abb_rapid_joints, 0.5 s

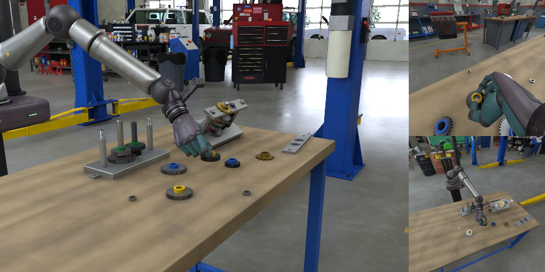R joints -17 64 6 59 108 -32 -40, 810 190 917, 48 34 -81, 58 -81 0, 12, tips 19 27 108, 18 64 108, 7 44 65, -9 40 58, -21 39 53. Torso joints 700. Base. Camera 1371 -670 1256, -54 80 -27, 83 56 0
MoveAbsJ [-16.6,64.2,6.1,59.1,107.6,-32.2,-39.7], vmax, fine, tool0;
g_MoveTo 11.8;
Set_thumb [18.5,27.0,107.7];
Set_index [17.6,63.6,108.2];
Set_middle [6.6,43.9,65.0];
Set_ring [-9.5,40.2,57.8];
Set_little [-21.0,39.5,52.7];
Set_torso [699.9];
Set_base [0.0,0.0,0.0];

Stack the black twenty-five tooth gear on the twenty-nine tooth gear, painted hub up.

MoveAbsJ [-26.7,47.8,2.7,79.0,114.2,-53.9,-18.7], vmax, fine, tool0;
g_MoveTo 0.0;
Set_thumb [18.6,47.0,96.6];
Set_index [21.5,45.2,97.6];
Set_middle [6.6,44.9,62.6];
Set_ring [-10.5,41.4,56.5];
Set_little [-21.2,41.1,51.0];
Set_base [0.1,0.0,0.0];
